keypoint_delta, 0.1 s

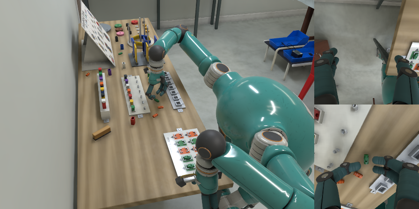R -5 812 1106, 0 100 1, 68 0 73, 23, tips 0 -20 130, 12 19 131, -12 20 131. L 128 726 474, 1 100 0, -20 0 98, 126, tips 0 75 145, 12 -74 147, -12 -74 147. Base. Camera 1640, 0 61 79, 100 0 0

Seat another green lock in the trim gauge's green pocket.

R500508499497500496503500504t500501500i500500500m500500500 L500500500
